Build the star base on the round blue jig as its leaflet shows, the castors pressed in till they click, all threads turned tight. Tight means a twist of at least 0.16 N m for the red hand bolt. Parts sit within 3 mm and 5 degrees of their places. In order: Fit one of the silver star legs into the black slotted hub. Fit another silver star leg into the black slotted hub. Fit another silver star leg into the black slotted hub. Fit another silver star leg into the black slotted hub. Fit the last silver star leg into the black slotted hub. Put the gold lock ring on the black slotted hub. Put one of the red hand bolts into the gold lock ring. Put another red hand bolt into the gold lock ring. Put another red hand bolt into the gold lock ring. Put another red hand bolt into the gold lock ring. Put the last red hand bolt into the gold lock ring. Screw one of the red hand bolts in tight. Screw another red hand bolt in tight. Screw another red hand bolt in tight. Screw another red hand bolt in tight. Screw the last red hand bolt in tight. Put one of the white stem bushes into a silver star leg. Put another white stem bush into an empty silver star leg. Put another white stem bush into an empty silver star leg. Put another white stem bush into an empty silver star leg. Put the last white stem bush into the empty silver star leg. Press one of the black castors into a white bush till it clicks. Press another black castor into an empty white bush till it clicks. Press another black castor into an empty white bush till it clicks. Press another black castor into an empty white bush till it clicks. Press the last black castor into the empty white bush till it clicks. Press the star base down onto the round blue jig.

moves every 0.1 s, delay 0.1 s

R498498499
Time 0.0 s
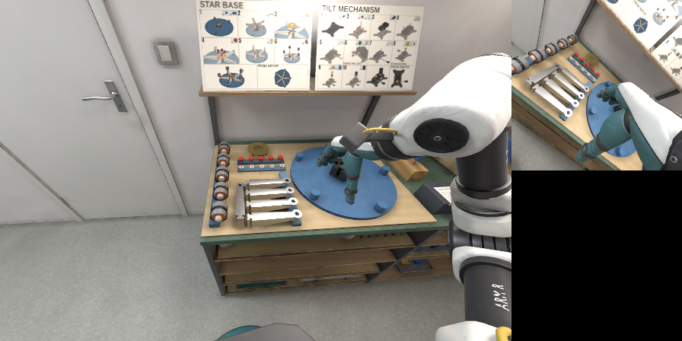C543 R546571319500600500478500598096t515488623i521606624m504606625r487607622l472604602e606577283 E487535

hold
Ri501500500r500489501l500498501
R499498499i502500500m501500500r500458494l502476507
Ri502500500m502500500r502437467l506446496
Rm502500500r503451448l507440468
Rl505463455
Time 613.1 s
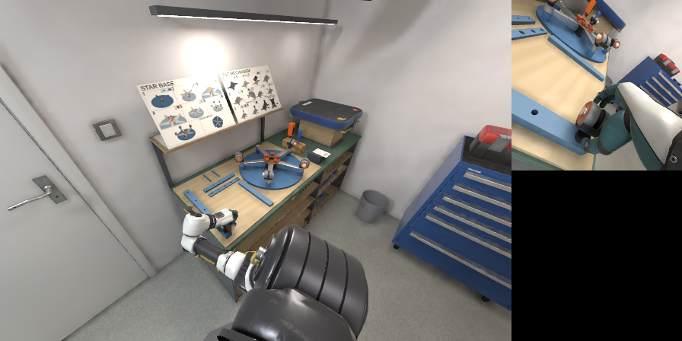C538 R467684380519597518568474568066t515506624i523587625m507587625r490540566l479539560e500632300 E435538

Ri500495500m500495500
Rt500505500i500495500m500495500
Ri500495500m500495500
Rt500504500i500495500m500495500
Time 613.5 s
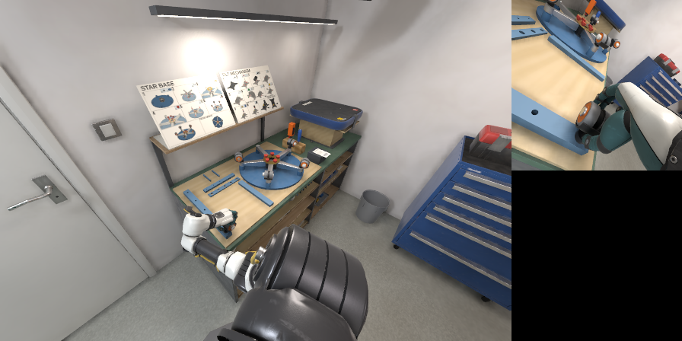C538 R467684380518597518568474568054t515513624i523581625m506581625r490540566l479539560e500632300 E435538

R500498499t500509499i500495499m500495499
Rt502534492i499484497m499485496r500500497l500501498
Rt505553479i498474494m499475491l501500497
Rt507558472i497470491m499471488r500500497l501501497
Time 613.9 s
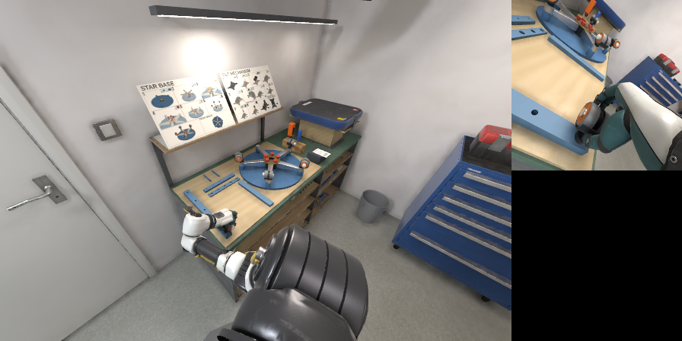C538 R467684380518597518568474568048t515515624i524578625m506578625r490540565l478539559e500632300 E435538

R500496499t507558471i497467490m499469487r500500497l501501497
R500488499m499468487r500500497
R500479500r500500497l500500498
R501469504t508558470r500500497l500500498
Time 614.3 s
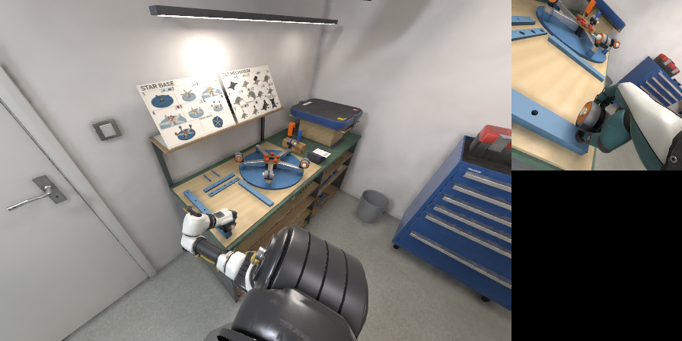C538 R467682380518597518568474568046t515517624i524578625m508578625r490540561l479540555e500632300 E435538

R503462511500499500500
R506461524500496500500r500501497l500501498
R508465536500494500500
R510468543500493500500
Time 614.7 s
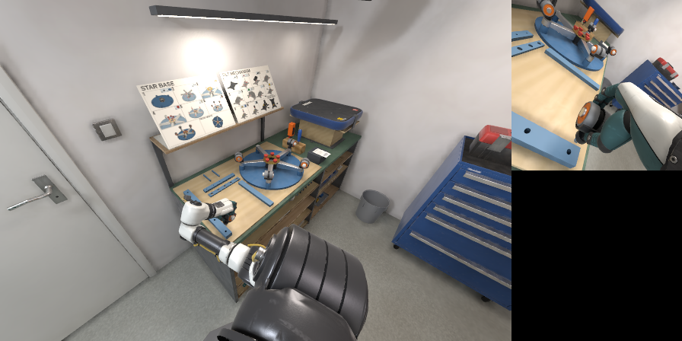C538 R468669385518597519567474570046t514517624i525577625m510578625r490540558l479541553e504630305 E435538

R510470543500493500500t510558470r500501499l500501499
R508477535500494500500
R505483524500496500500
R502490511501498500500r499501499
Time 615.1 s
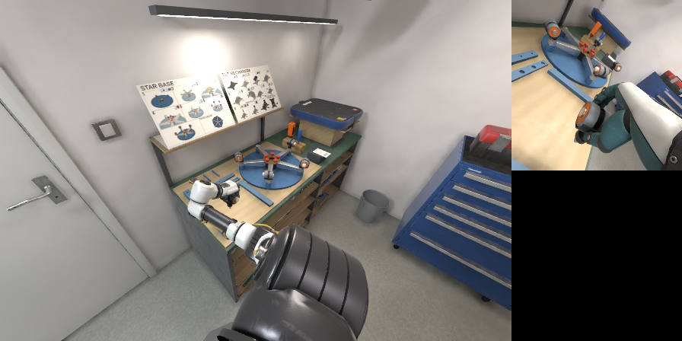C538 R472658402516597520560475576046t515517624i525577625m510578625r490542557l478542551e507624316 E435538

R501494502501499500500
hold
hold
hold
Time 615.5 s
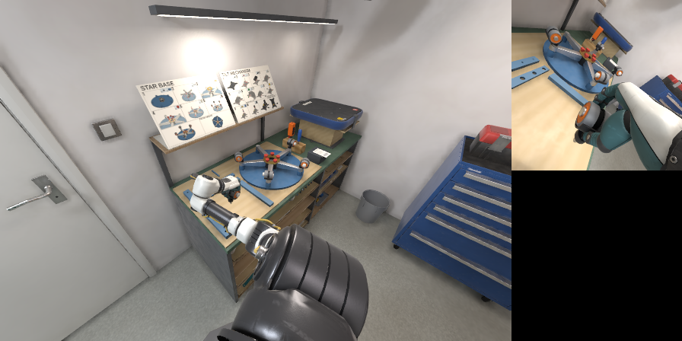C538 R473656405516597520559474577046t516517624i525577625m509578625r490542556l478542551e508622318 E435538

hold
R500498499 B499498501
B498497502
Rt509558469r500501500 B497495503
B496493503
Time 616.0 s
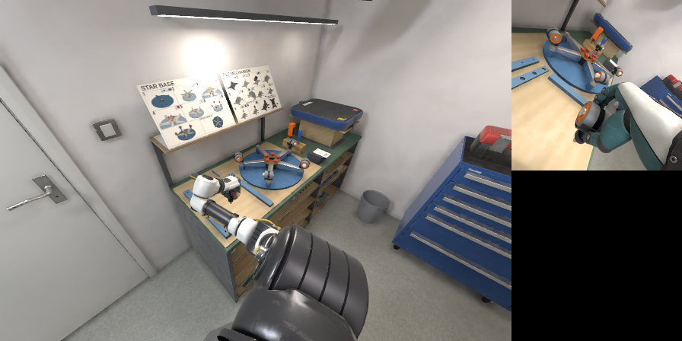C538 R473656405516597521559474577046t516517624i525577625m509578625r490542556l478542551e508622319 E435538

B494491504
B493489505
B492488506
B491486507
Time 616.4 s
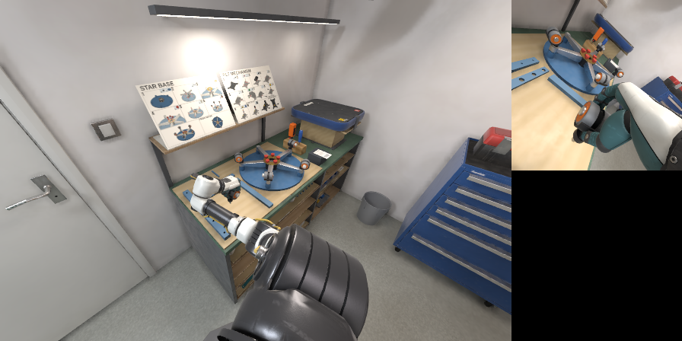C538 R473656405516597520559474577046t519516625i525577625m509577625r490543556l478542551e508622319 E435538

B490484508
B490482509
B489481509
B487480510
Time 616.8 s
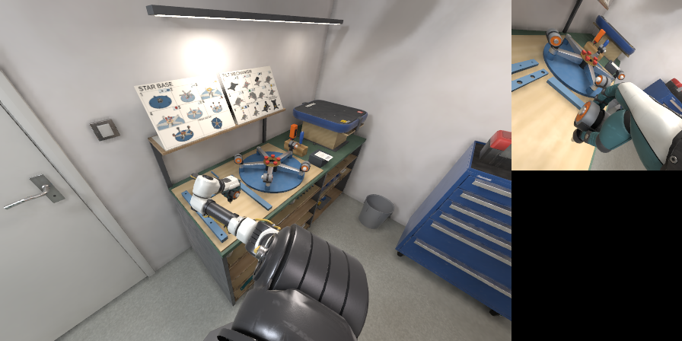C538 R473656405516597521559474577046t520516625i525577625m509577625r490543556l478542551e508622319 E435538

B486478511
B485476512
B484474512
B483473513
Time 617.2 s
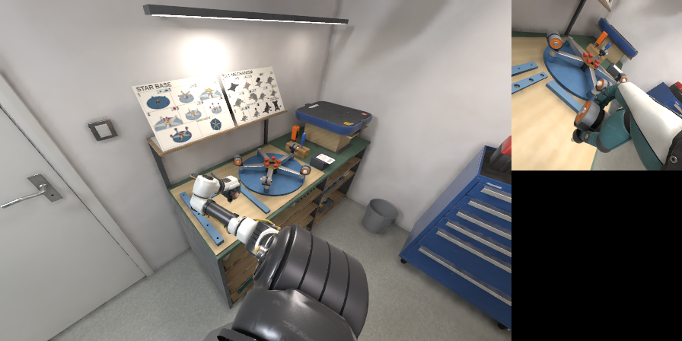C538 R473656405516597521559474577046t520516625i525577625m509577625r490543556l478542551e508622319 E435538

Rt504558469 B483472514
B483471514
B482469515
B480468516
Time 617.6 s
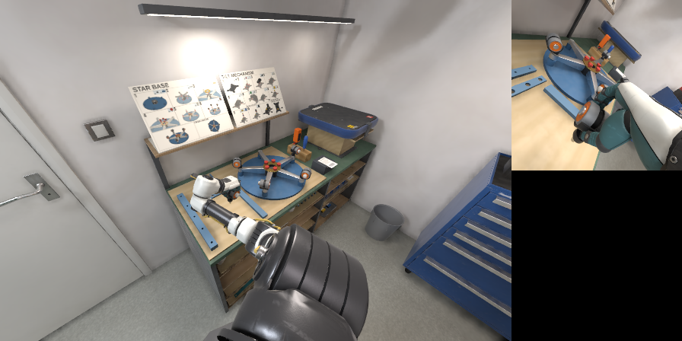C538 R473656405516597521559474577046t520516625i525577625m509577625r490543556l478542551e507622319 E435538

B479467517
B479466516
B479464517
B478463518
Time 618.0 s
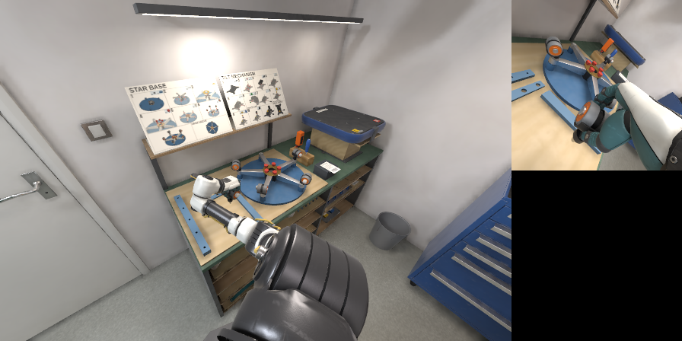C538 R473656405516597521559474577046t519516625i525577625m509577625r490543556l478542551e507622319 E435538

B478463518
Rt503559469 B477462518
B476462519
B476461520
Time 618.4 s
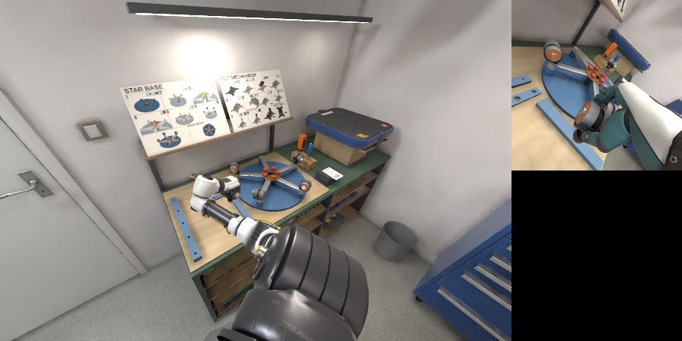C538 R473656405516597520559474577046t518516625i525577625m509577625r490543556l478542551e507622318 E435538

B476460519
B476459519
B475458520
B475459520
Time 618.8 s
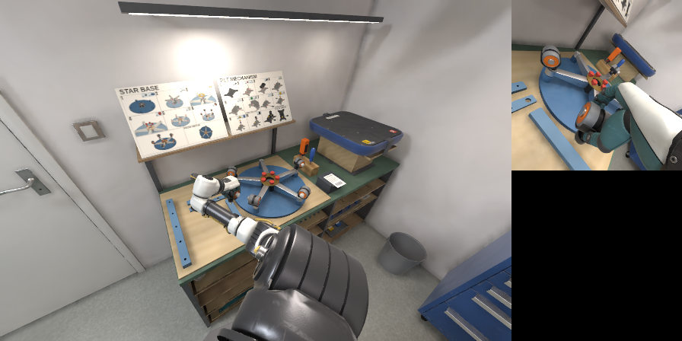C538 R473656405516597521559474577046t515516624i525577625m509577625r490543556l478542551e508622319 E435538

B474458521
B475458521
B475458521
Rt508558469i496469490 B475459520
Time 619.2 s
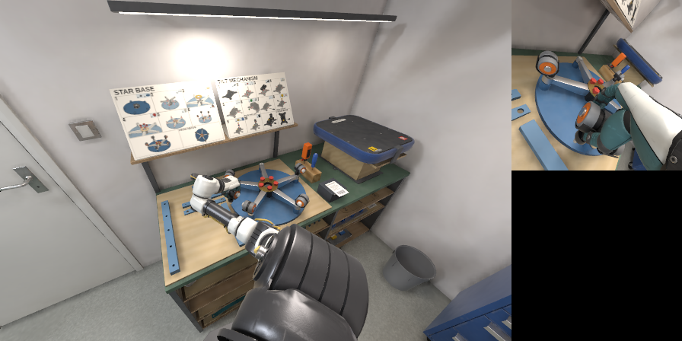C538 R472656405515597521559474577046t515516624i525577625m509577625r490543556l478542551e507622319 E435538

B475458520
B475458520
B474458521
B475459520
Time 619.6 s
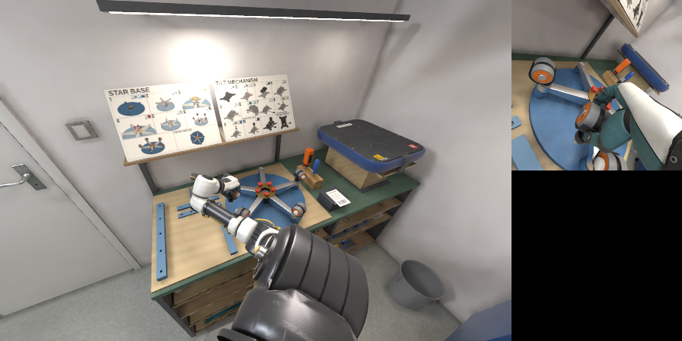C538 R473656405516597521559474577046t515516624i525577625m510577625r490543556l478542551e508622319 E435538

Rt509559469i495469491 B475458520
B475459520
B475460520
B476460520
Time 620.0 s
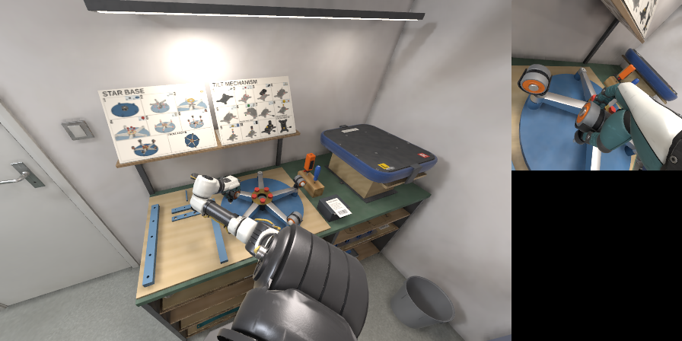C538 R472656405515597521559474577046t517516625i524577625m509577625r490543556l478542551e507622318 E435538

B477460519
B477462518
B477462518
B478464518
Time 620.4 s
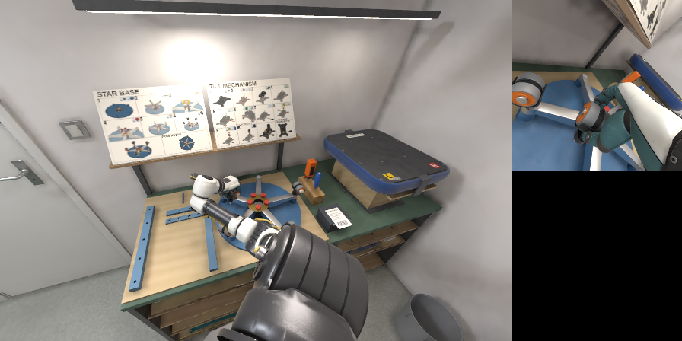C538 R472656405516597521559474577046t518516625i524577625m509577625r490543556l478542551e507622318 E435538

B478464518
B479465517
B480467516
B481468516
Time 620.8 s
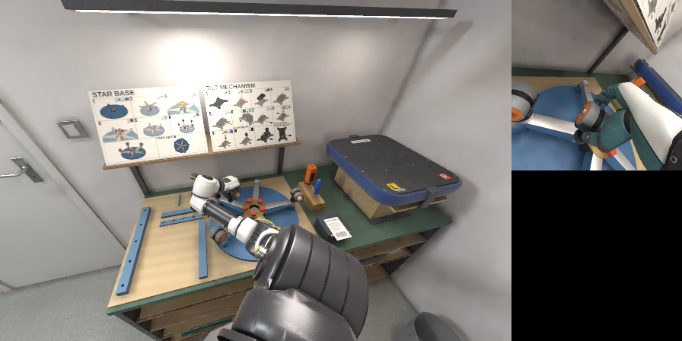C538 R472656405516597521559474577046t518516625i524577625m509577625r490543556l478542551e507622319 E435538

B481469516
B481470515
B482471514
B483472513
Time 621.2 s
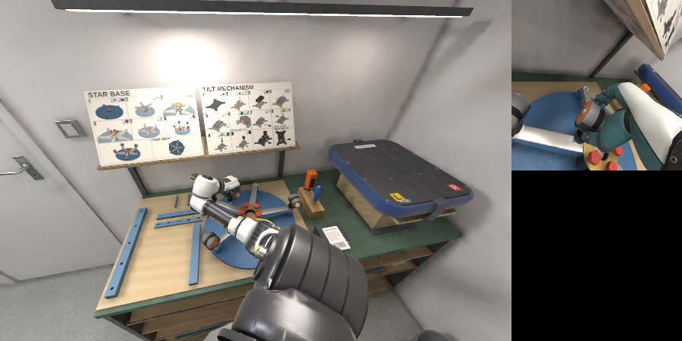C538 R472656405516597520559474577046t518516625i524577625m509577625r490543556l478542551e507622318 E435538

B484474512
B485476512
B486477511
B487479511
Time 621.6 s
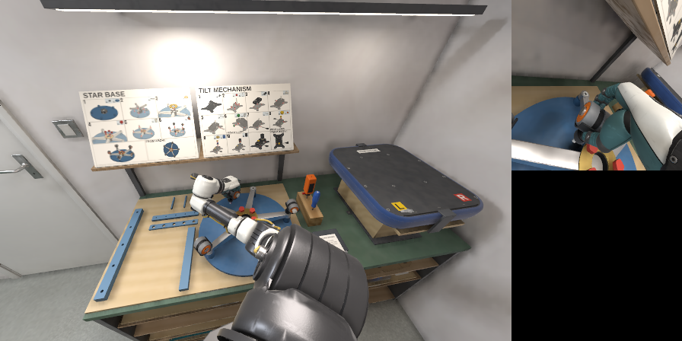C538 R472656405515597520559474577046t518516625i524577625m509577625r490543556l478542551e507622318 E435538

B488481509
B489482509
B490483508
B491485508
